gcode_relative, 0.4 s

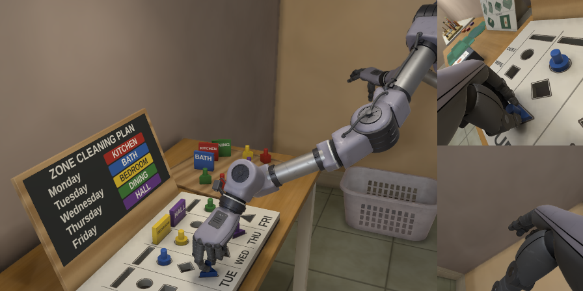R 482 -303 211, 52 -44 -73, 82 1 57, 96, tips 15 -12 123, 26 105 124, 5 106 125, -16 106 122, -40 102 103. L 262 833 60, 1 3 -100, -2 -100 -3, 11, tips 15 -33 125, 22 -59 126, 5 -58 126, -12 -42 56, -28 -40 51. Base. Camera -393 1502 745, 63 -68 -38, -73 -68 0

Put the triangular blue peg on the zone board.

T2 G91 G1 X0.0 Y0.0 Z0.0 A0.0 B0.0 C0.0 S25.2
T2 M100 (thumb) 0.1 8.0 -0.6
T2 M100 (index) 1.2 -9.0 -0.8
T2 M100 (middle) 0.0 -10.3 -0.7
T2 M100 (ring) 0.0 0.5 4.0
T2 M100 (little) -0.2 1.1 3.1
